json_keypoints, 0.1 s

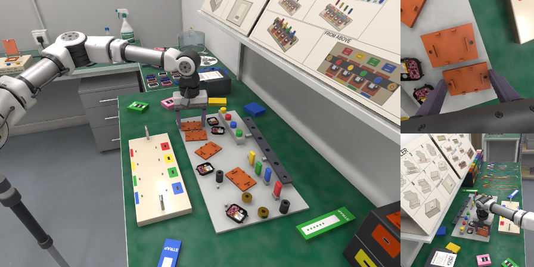R 777 128 22, 0 1 -100, -98 20 0, 73. Base. Camera 601 -566 506, 23 77 -59, 95 -30 -2
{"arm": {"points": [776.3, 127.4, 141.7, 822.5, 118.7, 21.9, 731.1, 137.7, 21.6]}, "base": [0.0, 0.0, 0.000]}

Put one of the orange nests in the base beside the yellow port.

{"arm": {"points": [775.8, 127.0, 145.3, 818.8, 119.0, 25.4, 733.7, 136.6, 25.2]}}
